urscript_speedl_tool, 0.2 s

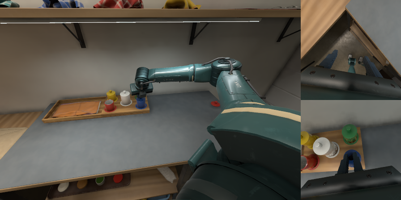R -58 385 574, -12 84 53, 97 -2 25, 16. L -437 347 41, -9 99 10, 74 0 67, 80. Base. Head -42 36. Camera 485, 0 59 81, 100 0 0

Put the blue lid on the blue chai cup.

speedl(in_tool([0.000, 0.000, 0.000, 0.00, 0.01, 0.00]), a=5) # right
rq_move(193) # right
speedl(in_tool([0.000, 0.000, 0.000, 0.00, 0.00, 0.00]), a=5) # left
rq_move(71) # left
set_base([0.000, 0.000, 0.00])
set_head([0.00, 0.00])
